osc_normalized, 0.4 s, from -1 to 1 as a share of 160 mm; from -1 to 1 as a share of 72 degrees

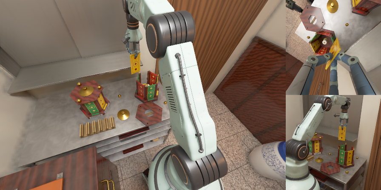R 577 -143 371, -4 2 -100, 100 -3 -4, 1, tips 0 -10 147, 6 5 145, -5 5 146. Base. Head -34 51. Camera 32 168 756, 52 -35 -78, -56 -83 0

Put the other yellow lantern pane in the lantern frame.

[0.076, -0.444, -0.087, -0.003, 0.009, -0.153, 0.98, -0.006, 0.006, -0.005, 0.000, 0.000, 0.000, -0.007, -0.003, 0.005, 0.000, 0.000, 0.000, 0.000, 0.000]
